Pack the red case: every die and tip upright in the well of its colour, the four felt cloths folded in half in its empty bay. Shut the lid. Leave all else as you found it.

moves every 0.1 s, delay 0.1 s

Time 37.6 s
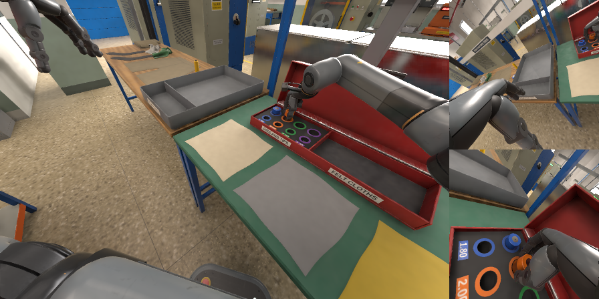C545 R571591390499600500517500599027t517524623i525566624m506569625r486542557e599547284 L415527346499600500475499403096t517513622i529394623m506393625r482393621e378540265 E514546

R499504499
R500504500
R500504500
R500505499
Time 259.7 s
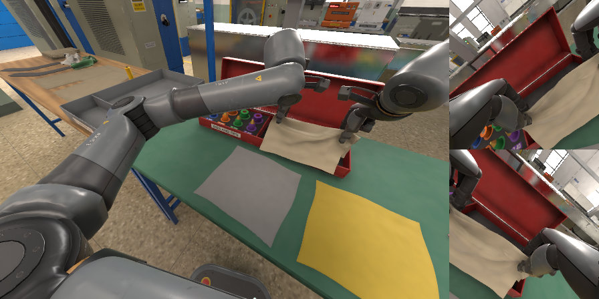C545 R587574332500600500553500585000t516542624i524556625m506556625r486543557e623526235 L548575355499600499448499415000t516464624i524449625m506449625r486457557e448555326 E514546

R500514500 L500514500
R499514499 L499514499
R499513498 L498514498
R498513497 L498514497
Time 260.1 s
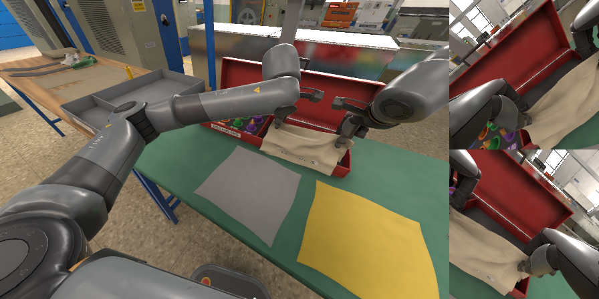C545 R587579332500600500553500585000t516542624i524556625m506556625r486543557e623528236 L547580354500600499448499415000t516464624i524449625m506449625r486457557e446558326 E514546

R498513496 L498513497
R497513495 L497513496e494504499
R496512494 L496512495e493504499
R496511494 L496511494e494504499
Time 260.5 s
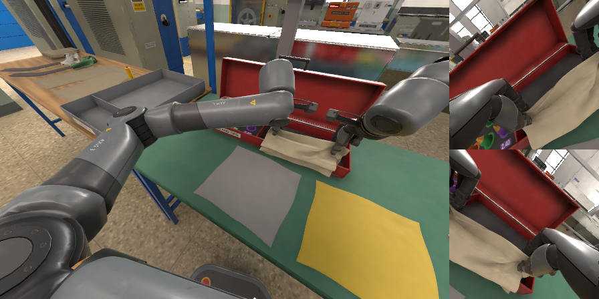C545 R585585329500600500553500585000t516542624i524556625m506556625r486543557e623529235 L546586352500600499448499415000t516464624i524449625m506449625r486457557e444560325 E514546

R497510495 L497510494
R497507496 L498507495
R498505497 L498505497
R499503498 L498503498
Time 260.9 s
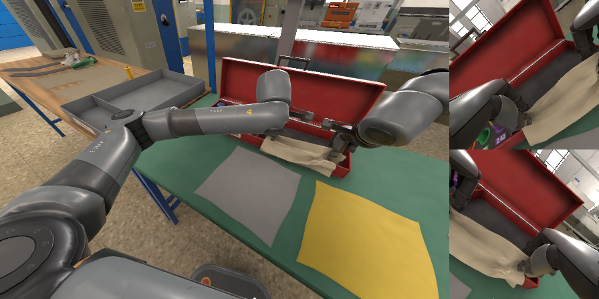C545 R584588328500600500553500585000t516542624i524556625m506556625r486543557e624529235 L545589351500600499448499415000t516464624i524449625m506449625r486457557e443562325 E514546

R499502499 L499502499
hold
hold
hold
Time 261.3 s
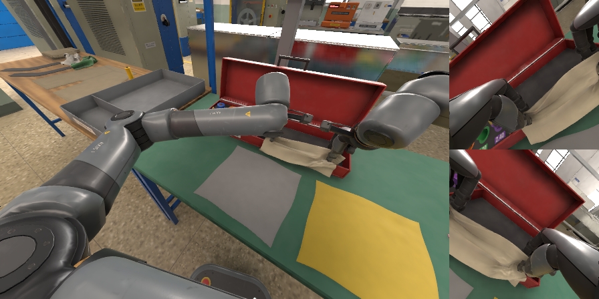C545 R584589328500600500553500585000t516542624i524556625m506556625r486543557e624529235 L545590350500600499448499415000t516464624i524449625m506449625r486457557e442562325 E514546

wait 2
R500501499 L500500500
R500502498
R499502497 L501501501
R499502497 L501502501
R499502497i499490496
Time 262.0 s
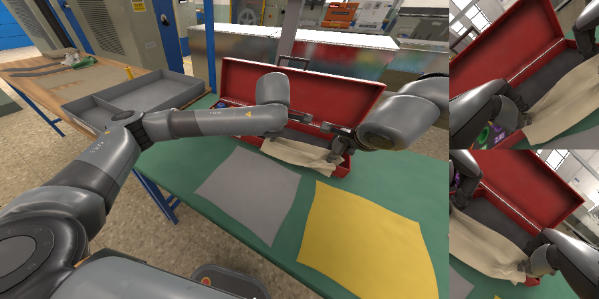C545 R584589327500600500552499585000t516542624i524556625m506556625r486543557e624529234 L545590351500600499448499415000t516464624i524449625m506449625r486457557e443563325 E514546

Rm500491496
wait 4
L500501500
L500502500
R500501499
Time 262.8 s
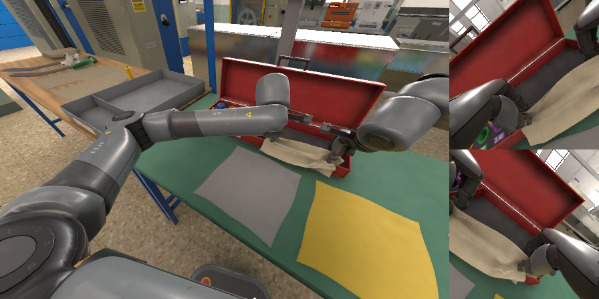C545 R584589327500600501552499585000t516542624i524556625m506556625r486543557e624529234 L545591351500600499448499415000t516464624i524449625m506449625r486457557e443563325 E514546

L500501500
L500502500
hold
L500502500
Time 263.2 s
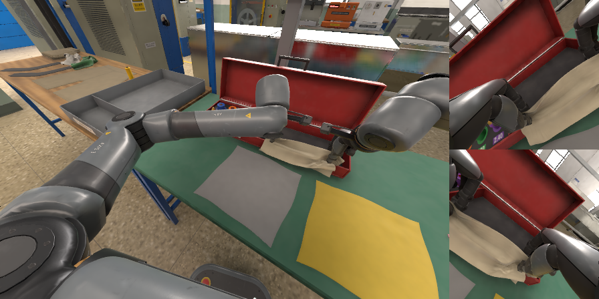C545 R584589327500600501552499585000t516542624i524556625m506556625r486543557e624529234 L545591351500600499448499415000t516464624i524449625m506449625r486457557e443563325 E514546

R500502500
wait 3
Lt503481493i500497501m500497500
hold
Li500497501m500497500
Li500497501m500497500
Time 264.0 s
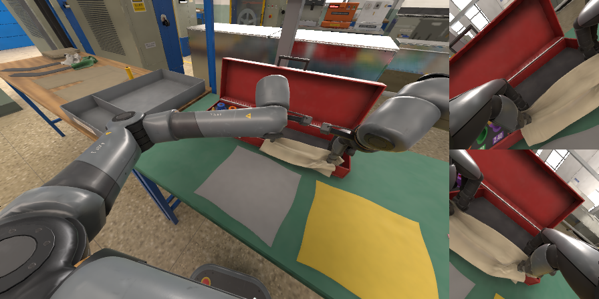C545 R584589327500600501552499585000t516542624i524556625m506556625r486543557e624529234 L545591351500600499448499415000t517459623i524443627m506444625r486457557e443563325 E514546

Lt502487495i500497501m500497500
Li500497501m500497500
Li500497500m500497499
Li500497501m500497500
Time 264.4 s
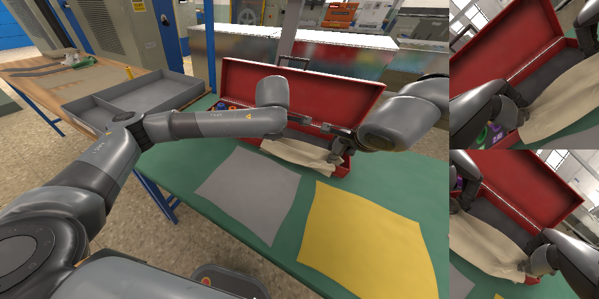C545 R584589327500600501552499585000t516542624i524556625m506556625r486543557e624529234 L545592351500600499448499415000t518453621i525437628m506437626r486457557e443563325 E514546

Li500497501m500497500
Li500497500m500497499
Li500497500m500497499
Li500497500m500497499
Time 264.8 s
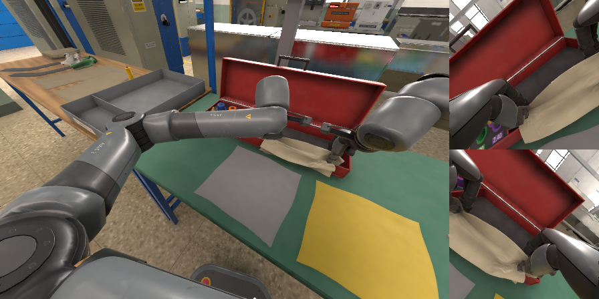C545 R584589327500600501552499585000t516542624i524556625m506556625r486543557e624529234 L545592351500600499448499415000t518449619i525433628m506433625r486457557e442563325 E514546

Li500497500m500497499
Ri500503500m500503500 Lm500497499
Li500497500m500496499
Ri500503500m500503500 Lm500495500
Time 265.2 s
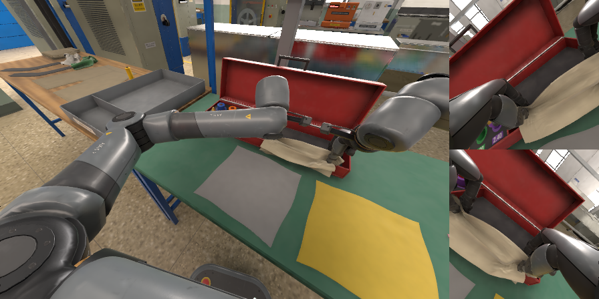C545 R584590326500600500553500585000t517546623i525561626m506561626r486543557e624529234 L545592351500600499448499415002t518449619i525433628m506429624r486457557e442563325 E514546

R500501500500500501500i500503500m500503500 Lm500495500
R500500500i500503500m500503500 Lm500495500
Ri500503500m500503500 Li500497500m500495500
Ri500503499m500503499 Lm500494500
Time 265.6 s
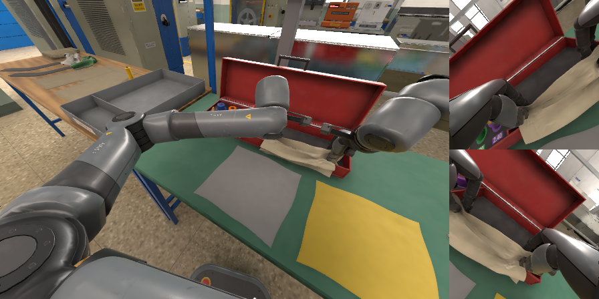C545 R584590326499600500552500585000t518553621i525567626m506566627r486543557e624529234 L545592351500600499448499415004t518449619i525433628m506424624r486457557e442563325 E514546

Ri500503500m500503499
Ri500503499m500503499
Ri500503499m500503499
Ri500503499m500503499
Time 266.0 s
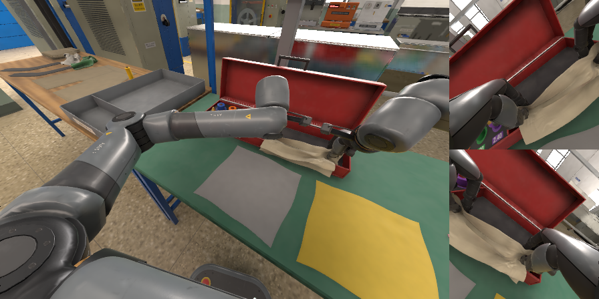C545 R584590326499600500553500585000t519558618i526572625m506571626r486543557e624529234 L545592351500600499448499415007t518449619i525433628m506419624r486457557e442563325 E514546

Rt501502499i500503499m500503499
Ri500504500m500504499
Ri500505500m500504500
Ri501505500m500505500
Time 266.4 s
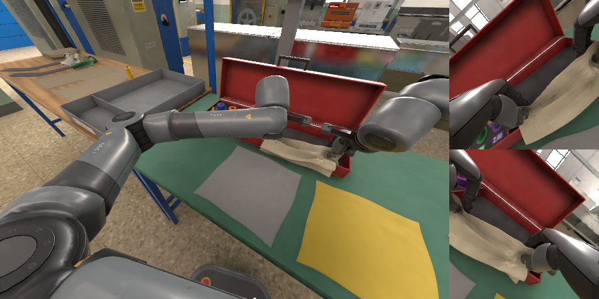C545 R584590326499600500553500585000t519560618i526577625m506575624r486543557e624529234 L545592351500600499448499415007t518449619i525433628m506419624r486457557e442563325 E514546

Rm500505500
Rm500504500
Ri500501500
hold
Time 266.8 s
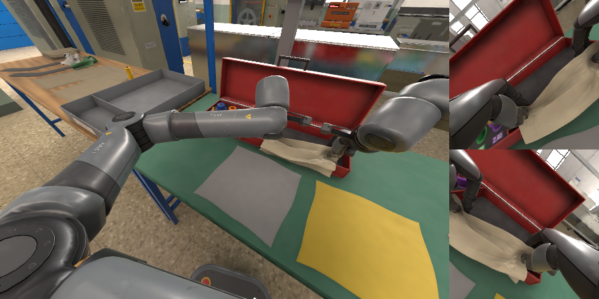C545 R584590326499600500553500585004t519560617i527580625m506580625r486543557e624529234 L545592351500600499448499415007t518449619i525432628m506419624r486457557e442563325 E514546

Rt498474506i499490500m500490500r500498507 Lt499527505i500502495m500515501r500502507
R500501500t498462506i500495500m500496500 L500499500t499538504i501495494m500510500
R500502500t498458505i500503500m500503500r500499506 Lt499539503i501488495m500502500r500501506
Rt499466501i501512500m500512500r500499505 Lt499531500i502482499m500489500r500501505
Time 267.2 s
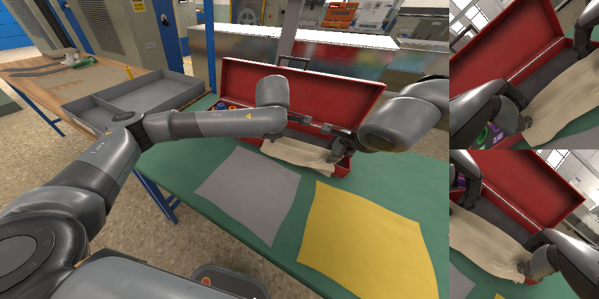C545 R584590326499600500553500585032t518527624i526576625m506576625r487541563e624530234 L545591351500600499448499415035t517480624i526429623m506428625r487459563e443563325 E514546

Rt499480500i501510500 Lt499514499i501485501m500486500
Lt500505500
Lt500499501
hold
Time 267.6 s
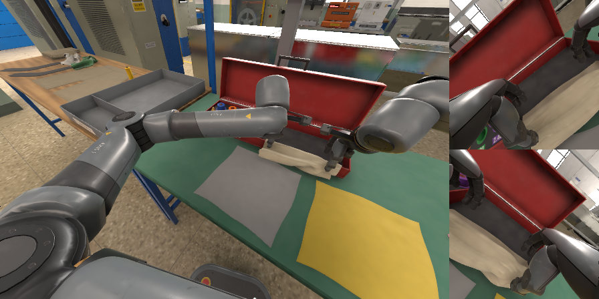C545 R584590326499600500553500585062t517508624i527586625m506586625r487540567e624530234 L545591351500600499448499415063t517494623i527415624m506414625r487460567e442563325 E514546

Lt500499500
hold
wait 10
R500499500499500500500t500495500i501505500m500505500 L500499500499500501500t500504500i500495500m500495500
R500498500498500501500t500489500i501511500m500511500 L499497499t500510500i501490500m500490500
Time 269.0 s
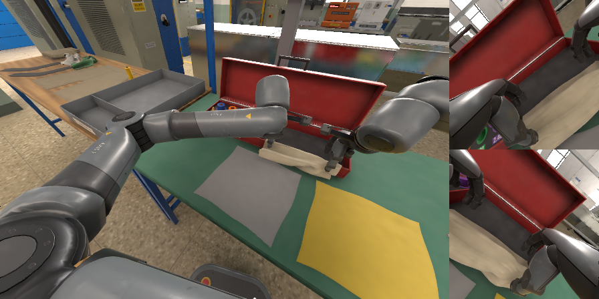C545 R584590326499600499552501585067t517505624i527589625m506589625r487540567e624530234 L545591351499600498448498415066t517494623i527412624m506412625r487460567e443563325 E514546

R499496500497500502500t500484499i501515500m500515500 L500496499497500502500t500515500i501487501m500485500
R499495499497500502500t500484498i502515498m500516500 L500495499496500502500t500517498i501484499m500483500
R499494499496500502500 L500494499496500502500t500511498
R499494499495500503500 L499494498496500502500
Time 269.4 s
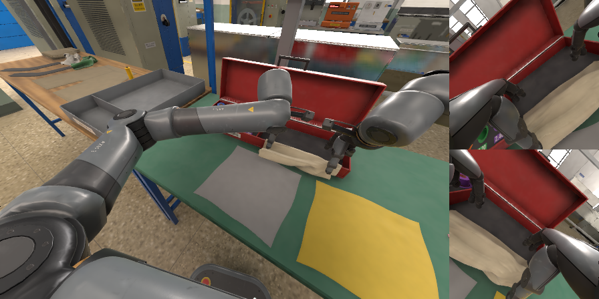C545 R583588326496600494552507585096t516488622i529602625m506606625r487540567e624529235 L545589350496600493448492415096t517512622i529394624m506394625r487460567e444561325 E514546

R499495499495500503500 L499495498495500503500
R499497498496500502500 L499496498495500503500
R500498499496500502500 L499497498496500503500
R499498499496500503500 L499498498496500503500
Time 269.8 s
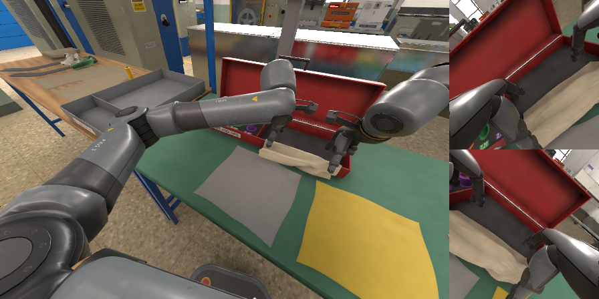C545 R583587325492599488552514584096t516487622i529602625m506607625r487540567e624529236 L544588349492599487449485416096t517513622i529394623m506393625r487460567e446560326 E514546

R500499499496500503500 L499499498496500502500
R500499499495500503500 L499500499495500502500
R500500499495500503500 L499500499495500503500
R499500500496500502500 L499500498496500503500
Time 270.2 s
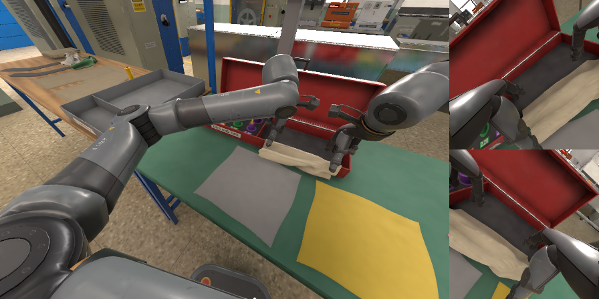C545 R583586325487597481551523583096t516487622i529602625m506607625r487540567e623530237 L544588348488597480450476417096t517513622i529394623m506393625r487460567e449559326 E514546

R499501499496500502500 L499500498496500503500
R500500499496500503500 L499500498496500502500
R500501499495500503500 L499501498495500502500
R499501499495500502500 L499501498495500503500
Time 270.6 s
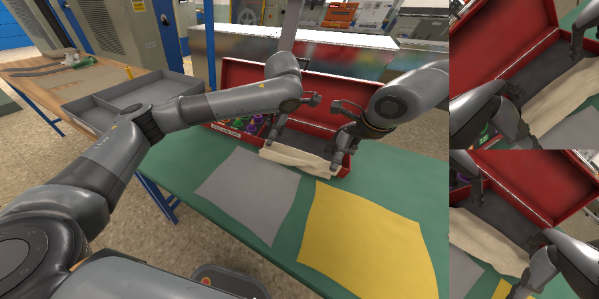C545 R582587324484596476550529581096t516487622i529602625m506607625r487540567e623530239 L543588347485595474450470418096t517513622i529394623m506393625r487460567e450558326 E514546

R499501500496500503500 L499501498496500503500
R500501500496500503500 L499502498496500502500
R500501499496500503500 L499502498495500502500
R499502499496500502500 L499502499495500503500
